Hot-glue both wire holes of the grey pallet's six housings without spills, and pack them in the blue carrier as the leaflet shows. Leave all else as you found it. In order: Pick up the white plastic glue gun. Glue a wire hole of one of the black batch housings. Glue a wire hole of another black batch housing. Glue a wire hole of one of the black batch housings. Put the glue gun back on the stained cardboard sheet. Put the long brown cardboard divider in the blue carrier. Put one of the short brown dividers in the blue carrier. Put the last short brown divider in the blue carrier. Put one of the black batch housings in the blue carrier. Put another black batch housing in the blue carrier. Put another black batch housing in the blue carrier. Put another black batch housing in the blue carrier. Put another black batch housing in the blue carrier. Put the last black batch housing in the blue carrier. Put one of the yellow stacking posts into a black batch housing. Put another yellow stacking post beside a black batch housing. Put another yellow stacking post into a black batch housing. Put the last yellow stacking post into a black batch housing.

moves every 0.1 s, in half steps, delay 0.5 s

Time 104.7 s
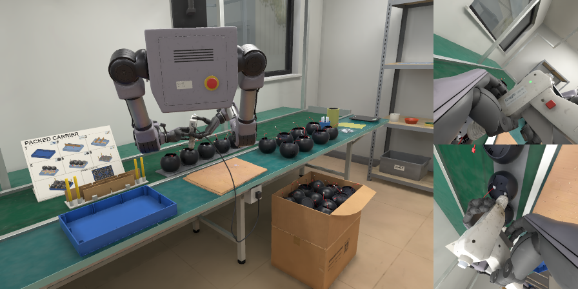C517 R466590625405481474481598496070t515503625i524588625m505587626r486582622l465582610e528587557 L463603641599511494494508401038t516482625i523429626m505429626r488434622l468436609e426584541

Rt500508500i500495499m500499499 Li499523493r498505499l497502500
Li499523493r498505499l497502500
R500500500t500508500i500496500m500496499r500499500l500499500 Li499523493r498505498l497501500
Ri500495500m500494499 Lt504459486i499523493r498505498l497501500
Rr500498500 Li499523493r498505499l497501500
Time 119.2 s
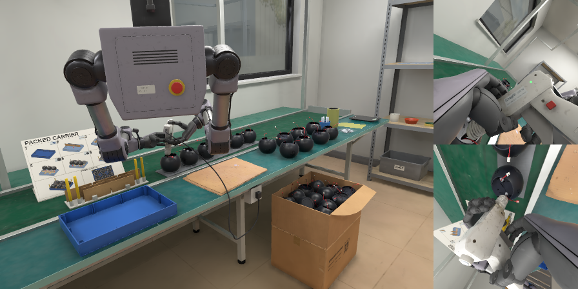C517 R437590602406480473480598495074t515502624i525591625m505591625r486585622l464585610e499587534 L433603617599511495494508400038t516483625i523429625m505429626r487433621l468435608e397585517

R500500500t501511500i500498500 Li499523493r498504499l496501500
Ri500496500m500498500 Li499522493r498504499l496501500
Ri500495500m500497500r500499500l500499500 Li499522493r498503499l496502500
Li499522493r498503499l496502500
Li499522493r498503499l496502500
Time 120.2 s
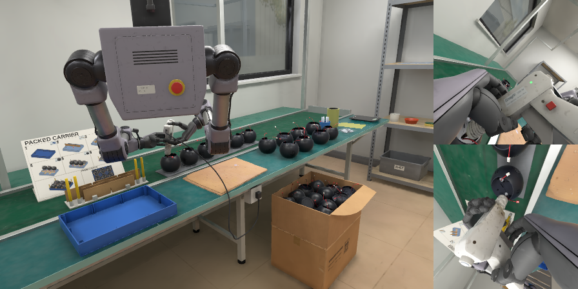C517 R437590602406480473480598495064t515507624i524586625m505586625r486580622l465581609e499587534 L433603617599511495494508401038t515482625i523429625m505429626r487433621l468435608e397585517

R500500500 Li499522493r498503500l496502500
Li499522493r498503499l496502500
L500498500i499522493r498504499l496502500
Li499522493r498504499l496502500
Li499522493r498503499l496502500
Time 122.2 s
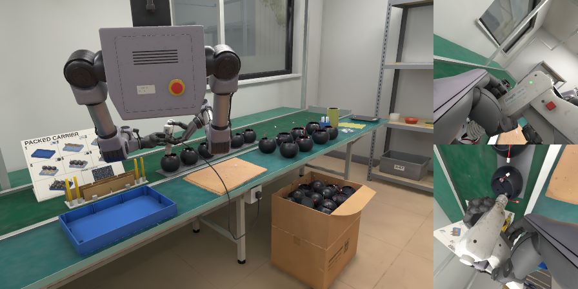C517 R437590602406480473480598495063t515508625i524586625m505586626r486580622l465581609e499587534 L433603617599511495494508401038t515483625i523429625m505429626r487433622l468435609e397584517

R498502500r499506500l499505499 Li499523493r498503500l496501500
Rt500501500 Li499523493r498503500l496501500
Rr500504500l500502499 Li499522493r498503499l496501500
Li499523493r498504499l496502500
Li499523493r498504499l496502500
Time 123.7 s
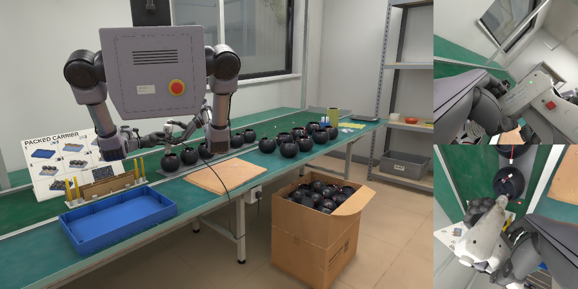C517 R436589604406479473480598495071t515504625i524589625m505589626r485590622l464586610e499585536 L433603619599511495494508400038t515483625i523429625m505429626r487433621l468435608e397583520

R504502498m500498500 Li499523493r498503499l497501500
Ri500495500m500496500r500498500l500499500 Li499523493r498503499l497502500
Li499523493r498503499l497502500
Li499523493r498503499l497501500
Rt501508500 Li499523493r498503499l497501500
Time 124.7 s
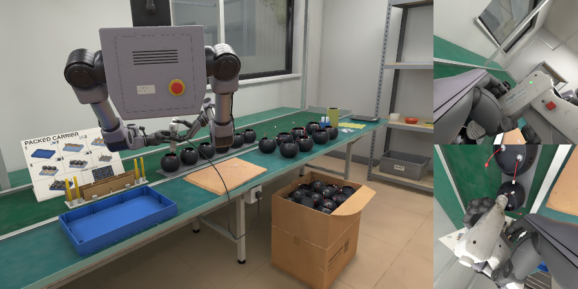C517 R442590613406480473480598495064t515506624i524585625m505585625r486580622l465580609e503582544 L438603628599511495494508401038t515482625i523429625m505429626r487433621l468435609e398577529

Ri500502500m500502500 Li499523493r498504499l497502500
Rt500498500i500501500m500501500r500502500l500502500 Li499523493r498503499l497502500
Ri500501500m500501500r500502500 Li499523493r498503499l497502500
Rt499496500i500503500m500503500r500504500l499503500 Li499523493r498503499l497502500
Rt500499500i500502500m500501500r500502500l500501500 Li499523493r498503500l497502500
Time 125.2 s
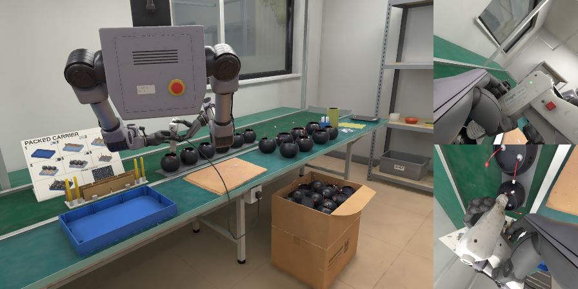C517 R442590613406480473480598495061t515508625i524584625m505584626r486580622l465580609e503582544 L438603628599511495494508401038t515482625i523429625m505429626r487433622l468435609e398577529

R498494502t500496500i500504500m500505500r500505500l499505500 L498492502i499523493r498503500l497502500
R496486504t500494500i501507500m500508500r499511500l498509499 L494482504i499523493r498503499l497502500
R496472506t500492500i501508500m500509500r499514500l498511497 L490468503i499523493r498504499l497502500
R502460506t500496500l498508497 L488456501i499523493r498504499l497502500
R525452510 L492442502i499523493r498503499l497502500
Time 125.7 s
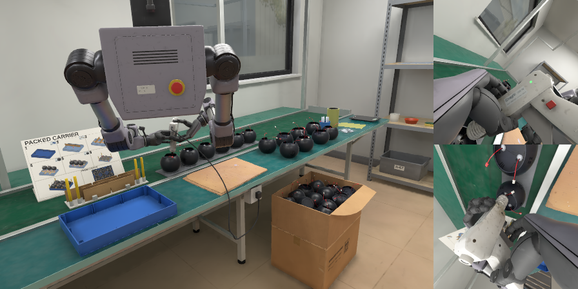C517 R442590613406480473480598495070t515503624i524588625m505588626r486582622l464583609e503582544 L438603628599511495494508400038t516483625i523429625m505429626r487434621l468435609e398577529

R547448515 L498434502i499523493r498503499l497502500
R567452520 L502436502i499523493r498503499l497502500
R577466523 L502448500i499523493r498503499l497502500
R583488523 L500470500i499523493r498503499l497502500
R581506523 Lt505458486i499523493r498503500l497502500
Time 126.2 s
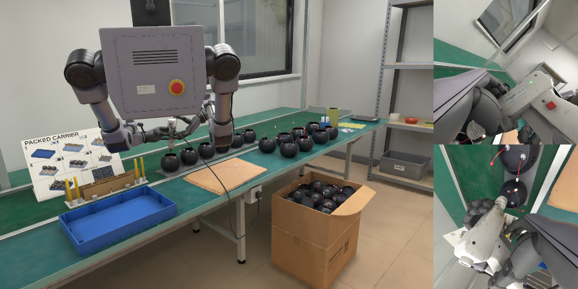C517 R441585613406480473480598495087t515495624i525597625m505597626r485596622l462593608e503581545 L437598628599511495494508401039t516483625i523429625m505429626r488434622l468435609e398579528

R551510515 Li499523493r498503500l497502499
R518504505 L498498500i499523493r498503499l497503499
Li499522493r498504499l497502500
Li499522493r498504499l496501500
R500500502 Li499522493r498503499l496501500
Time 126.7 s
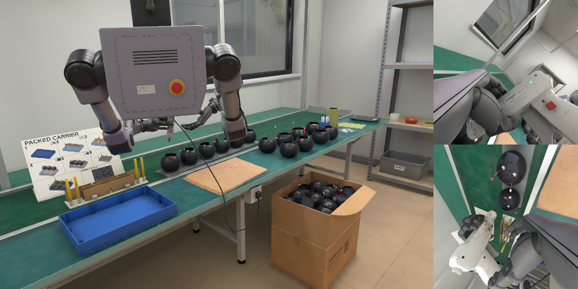C517 R459574619406480473481598495088t515495624i525598625m505598626r485598622l462595607e520577551 L436583628599512495494508400038t515483625i523429625m505429626r487433621l468435609e401579526

Lt507458486i499522493r498503499l496502500 B500499499
L500498502i499522493r498503499l496502500 B499493494
Li499522493r498503499l496502500 B496484485
Li499522493r498503499l496502500 B494472474
Li499522493r498503500l496502500 B491462464
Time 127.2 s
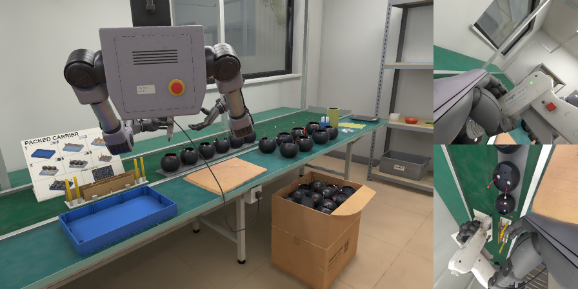C517 R466576620406480473480598495088t515495624i525598625m505598626r485598622l462595607e525575552 L436583628599511495494508401038t514483625i523429625m505429626r487433622l468435609e401579526

Li499523493r498503500l496502500 B489453456
Li499523493r498503499l496502500 B487447451
Li499523493r498504499l496502500 B485441445
Li499522493r498504499l496502500 B484438441
Li499522493r498503499l496502500 B483436439
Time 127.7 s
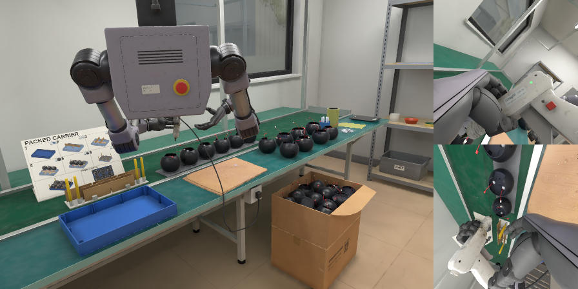C517 R478576620405479477480598496088t515495624i525598625m505598626r485598622l462595607e534575549 L448583629599511490489508401038t515483625i523429625m505429626r487433621l468435609e409579529

Li499523493r498503499l496502500 B484438441
Li499523493r498503499l496502500 B485440444
Li499522493r498503500l496502500 B485442446
Li499522493r498503500l496502500 B487449452
Li499523493r498503499l496502500 B489457459
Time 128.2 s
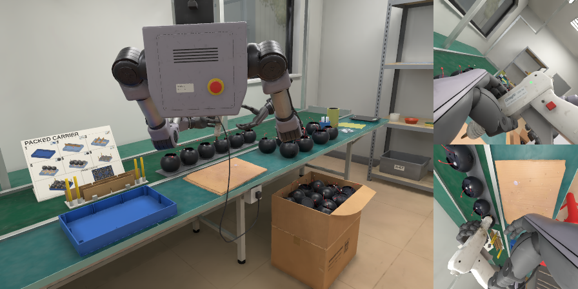C517 R536576610402480496480598500088t515495624i525598625m505598626r485598622l462595607e577575529 L508583625595511471470508405038t515483625i523429625m505429626r487433622l468435609e450579534

Li499523493r498504499l496502500 B492467468
Li499523493r498504499l496502500 B495477477
Li499522493r498503499l496502500 B497487487
Li499522493r498503499l496502500
Li499523493r498503499l496502500
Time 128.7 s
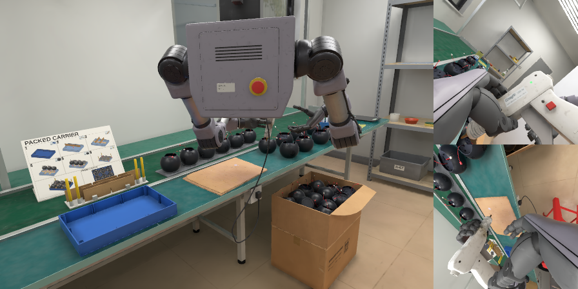C517 R595575586404480517480598504088t515495624i525598625m505598626r485598622l462595607e617575499 L571583606587511452451508413038t515483625i523429625m505429626r487433622l468435609e494579530

Li499523493r498503499l496502500
Li499523493r498503499l496502500
Li499522493r498503500l496502500
Li499522493r498503500l496502500
Li499523493r498503499l496502500
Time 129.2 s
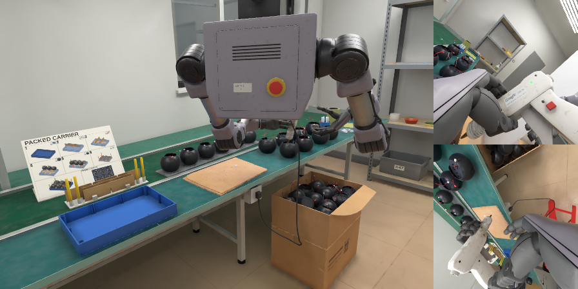C517 R613576575405480524481598506088t515495624i525598625m505598626r485598622l462595607e629575487 L591583597583511446445508417038t515483625i523429625m505429626r487433622l468435609e509579526

R500500500 Li499523493r498504499l496502500
Li499523493r498504499l496502500
Li499522493r498503499l496502500
Li499522493r498503499l496502500
Li499523493r498503499l496502500
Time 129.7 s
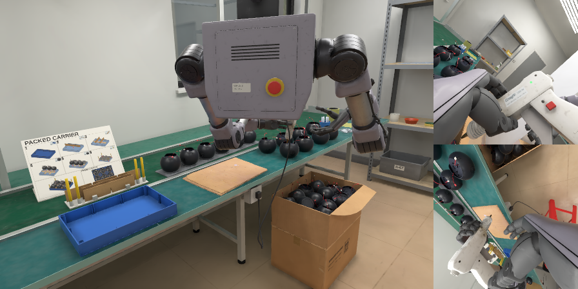C517 R612576575405480524480598506088t515495624i525598625m505598626r485598622l462595607e629575487 L590583597583511446445508417038t515483625i523429625m505429626r487433622l468435609e509579526

Li499523493r498503499l496502500
R500504496 L492504502500498504500i499523493r498503500l496502500
R503520478 L458520501501492518500i499522493r498503500l496502500
R507536458500502498500 L426536501504484534500i499523493r498503499l496502500
R505544448 L412544499506480540500i499523493r498504499l496502500
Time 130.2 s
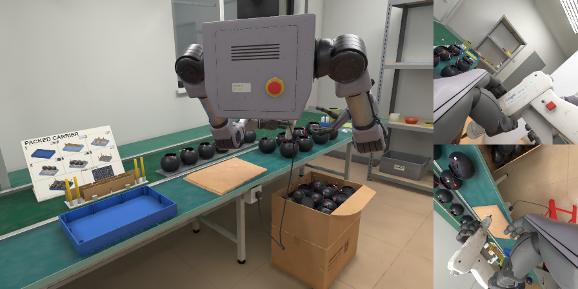C517 R612576575405480524480598506088t515495624i525598625m505598626r485598622l462595607e629575487 L590583597583511446445508417038t515483625i523429625m505429626r487433622l468435609e509579526

R505544448500502498500 L412544501506480540500i499523493r498504499l496502500
R507542452500502496500 L414544505504482540500i499523493r498503499l496502500
R507538458 L416544505504482540500i499523493r498503499l496502500
R503524476 L414544503506480540500i499523493r498503499l496502500
R500508492 L416544503506480540500i499523493r498503500l496502500
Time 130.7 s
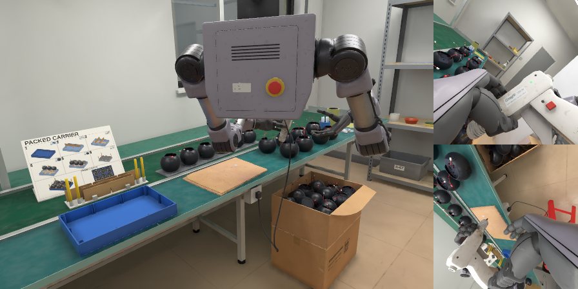C517 R613580571405480525481598506088t515495624i525598625m505598626r485598622l462595607e630577481 L582587598584523451449502414038t515483625i523429625m505429626r487433622l468435609e505583522

L418544505506482540500i499523493r498503500l496502500
L418544503506482540500i499523493r498503500l496502500
L416546501506482540500i499523493r498504499l496502500
L416546503506480540500i499523493r498504499l496502500
L418546505506480540500i499523492r498503499l496502500
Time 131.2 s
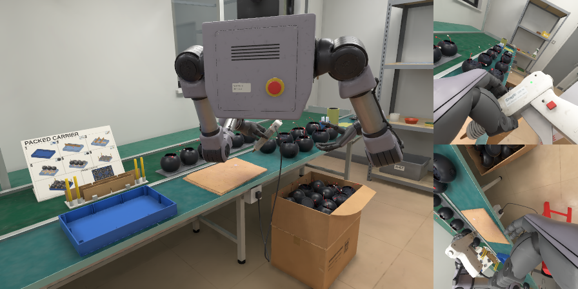C517 R614590559405482526483598506088t515495624i525598625m505598626r485598622l462595607e632580468 L557601599576557469468491406038t516482625i523429626m505429626r487434621l468435609e496588512

L418548505505480542500i499523492r498503499l496502500
L418548503504482540500i499523493r498503500l496502500
L418548503504482540500i499523493r498502500l496502500
L418548505505480542500t504459485i499523492m501513496r498502500l496502500
L424552503506482538500t503459485i499524492m501513496r498503499l496502500
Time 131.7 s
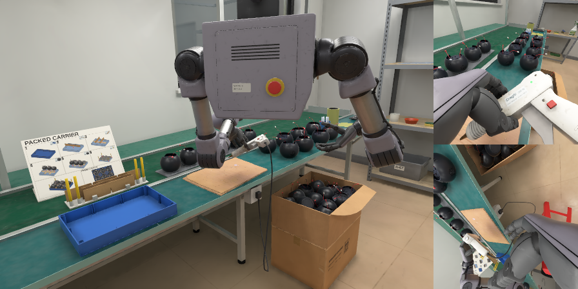C517 R614590559405482526483598506088t515495624i525598625m505598626r485598622l462595607e632580468 L536614600556581483487488401038t516482625i523429626m505429626r488434622l468436609e492591505

L444562503504488528500i499524492m501513496r498503499l496502500
R500500500 L466564502503492518500i499523492r498503499l496502500
L486552501i499523492r498502500l496502500
L496538500i499523492r498502500l496502500
L500522500i499523493r498502500l496501500
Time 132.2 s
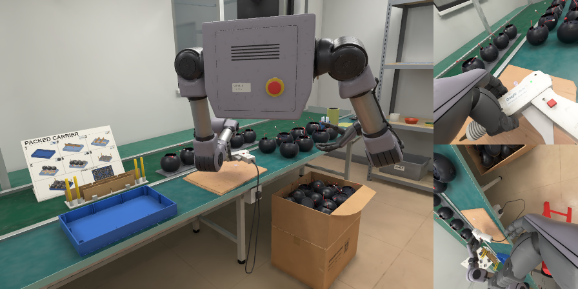C517 R614590559405482526483598506088t515495624i525598625m505598626r485598622l462595607e632580468 L512627601524597495509493401038t517482625i523428626m505429625r488434622l468436609e490592499

L500514500t502459486i499523493m501513496r498503499l496502500
Li499523493m501513496r498504499l497502500
L500502500i499523493m501513496r498504499l497502500
Li499523493m501513496r498504499l496501500
Li499523493m501513496r498504499l496501500
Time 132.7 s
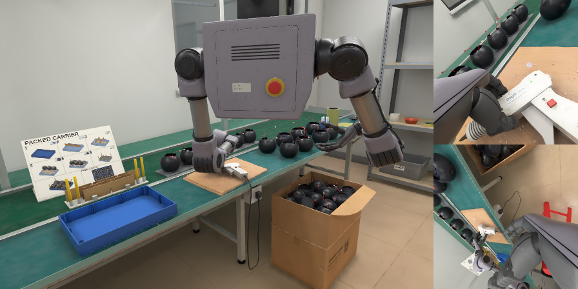C517 R614590559405482526483598506088t515495624i525598625m505598626r485598622l462595607e632580468 L501643602505600499519498402038t517482625i523428625m505429625r488434622l468437609e489592498

Li499523493m501513496r498504499l496501500
L500502500t501476495i500513497m501507498r499502499l498501500
Lt500498500i500501500m500501500r500501500
Lt500501500i500499500m500499500r500499500l500499500
hold
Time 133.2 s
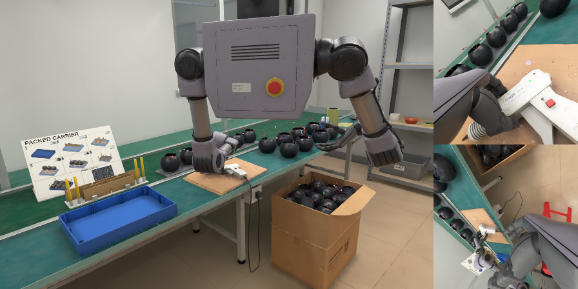C517 R614590559405482526483598506088t515495624i525598625m505598626r485598622l462595607e632580468 L500645602506600500519499402038t516482625i523428625m505429626r488434622l468436609e488592498

Li500499500m500499500r500498500l500498500
Lt500500499i500499500m500499500r500498500
Lt500504500i500496500m500496500r500495500l499496500
Lt500506499i501492499m500493499r499489500l498489500
Lt499506500i501491500m500491500r499488500l497487500
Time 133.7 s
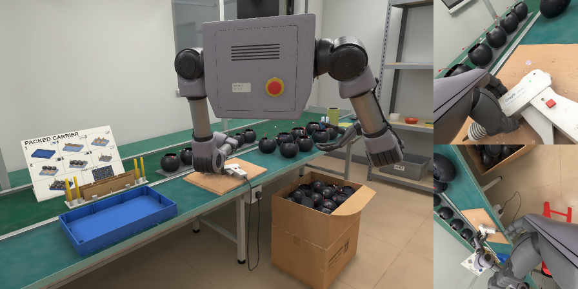C517 R614590559405482526483598506088t515495624i525598625m505598626r485598622l462595607e632580468 L500645602506600500519498402041t516484625i523428626m505429626r488434622l468436609e488592498

L500498500t499505500i501490500m500490500r499487499l497486501
Li500495500m500494500l498492501
Lt500501500i500499500
Lr500499500l500498500
Lt500499500
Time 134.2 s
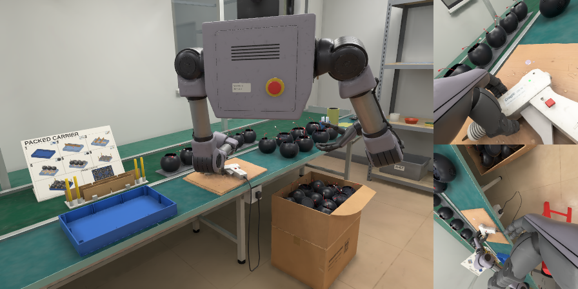C517 R614590559405482526483598506088t515495624i525598625m505598626r485598622l462595607e632580468 L500645602506600499519498402050t516488625i523422625m505423626r487427622l467430609e488592498

L500488500
L500464500
L500444500
L500438500
L502450500
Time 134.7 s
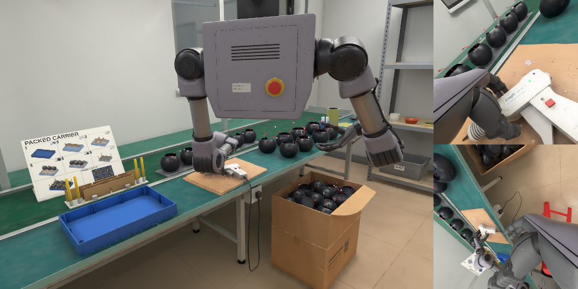C517 R614590559405482526483598506088t515495624i525598625m505598626r485598622l462595607e632580468 L500645602506600499519498402064t515493624i524414625m505414625r486414621l464416610e488592498

L502474500
hold
hold
hold
Lt500502500i500498500m500499500r500501500
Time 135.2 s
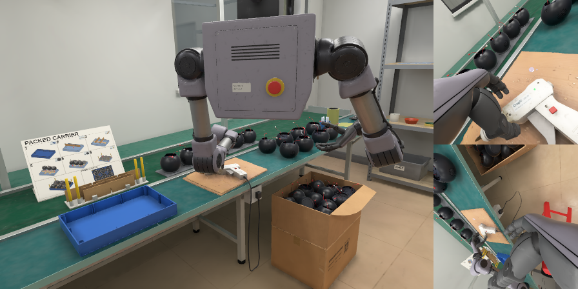C517 R614590559405482526483598506088t515495624i525598625m505598626r485598622l462595607e632580468 L500635602506600500519499402063t515492624i524414625m505414625r486414621l464414610e489592498

Lt500507501i501491501m500494501r501514497l501504500
Lt500514500i501488501m500487501r503532483l506529495
Lt500516499i502484499m500483500r503541460l509546475
Lt500512498m500486499r502528452l507538454
Lr500511466l502516458
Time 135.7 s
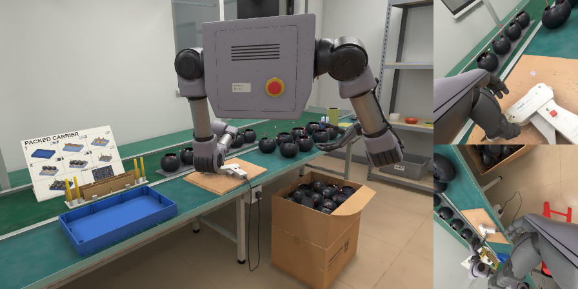C517 R614590559405482526483598506088t515495624i525598625m505598626r485598622l462595607e632580468 L501631602506600499519498402063t515492624i524414625m505414625r486414621l464414610e489592498

hold
Lr500500496
L496498502t500499500i500505501m500501500l500499498
L480474507502508502500t500496501i499508501m500505500
L459448512502518504500t500493501i499510501m500508500
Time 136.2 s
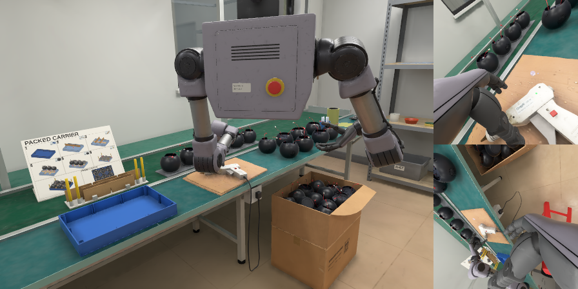C517 R614590559405482526483598506088t515495624i525598625m505598626r485598622l462595607e632580468 L501631602506600499519498402096t515510624i526396625m505396626r489459581l473462583e489592498

L445434513500522504500t500490501i499510500m500510500
L445434513500522504500t500489500i499510500m500510500
L447434513502522504500t500490500i499510500m500511500
L449438513502520504500t500490500i499510500m500511500
L467460508500514504500t500490500i499510500m500511500
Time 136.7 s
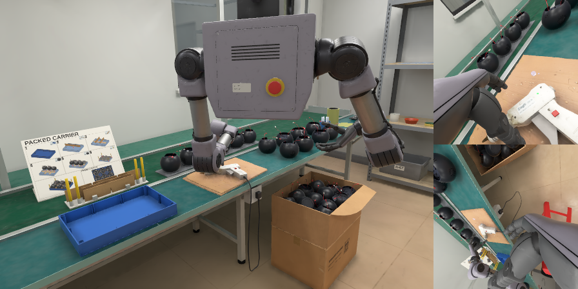C517 R615590559405482526483598506088t515495624i525598625m505598626r485598622l462595607e632580468 L499629602505600500517499401096t515510624i525400625m505395626r489460566l473462560e487592499

Lt500489500i499511500m500510500
L502500500t500489500i499511500m500510500
Lt500490500i499511500m500511500
Lt500490500i499506500m500511500
Lt500490500i499506500m500511500
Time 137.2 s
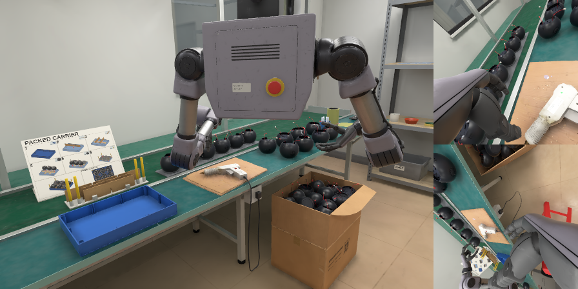C517 R614590559405482526483598506088t515495624i525598625m505598626r485598622l462595607e632580468 L486613605501600500498500400068t515496624i524415626m505411626r489460566l473462559e465589506

L500500500t500491500i500504500m500506500
Lt500496500m500504500 B502502506
Lt500500499i500502499m500502499 B507505516
Lt500495499i500504499m500504499r500500499l500500499 B512509528
Lt500499500i500501500m500501500l500500501 B516513539
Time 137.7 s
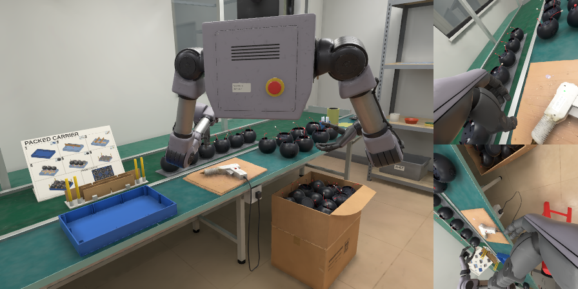C517 R614590559405482526483598506088t515495624i525598625m505598626r485598622l462595607e632580468 L483610606500600500494500400031t515478625i522433626m505430626r489460566l473462559e463588507

Lt500498500m500501500l500500501 B519516548
Li500498500m500499500 B523520558
Li500499500r500500501 B525522565
Ll500500499 B527524570
B529525574
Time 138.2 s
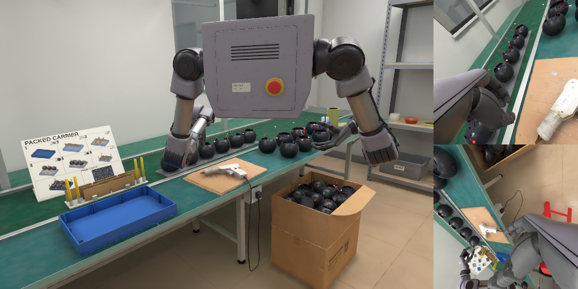C517 R609590566404482521483598505088t515495624i525598625m505598626r485598622l462595607e630580476 L475610607500600500498500400016t515470624i522439625m505438625r489460566l473462559e460588507

B530526578
B530526577
B529526575
B529525573
B527523569
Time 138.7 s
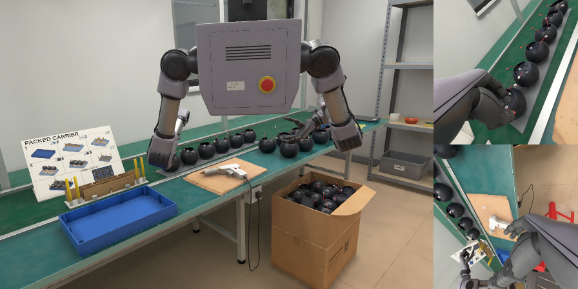C517 R580590592402482502482598502088t515495624i525598625m505598626r485598622l462595607e617580512 L441610606500600500518500402015t515468624i522438625m505438625r489460566l473462560e444588505

B524521561
B521518553
B517515545
B514512536
B510508524
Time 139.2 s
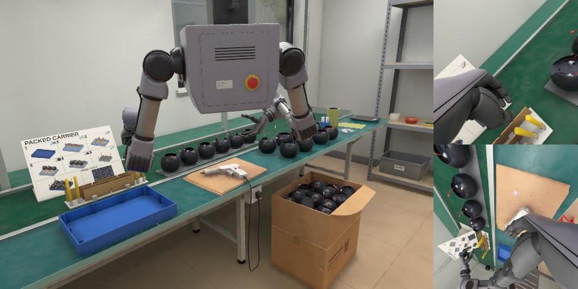C517 R531590620405482473482598496088t515495624i525598625m505598626r485598622l462595607e589580554 L394610593500600500546500411015t515468624i522438625m505438625r489460566l473462559e425588496

B505504513
hold
hold
hold
hold
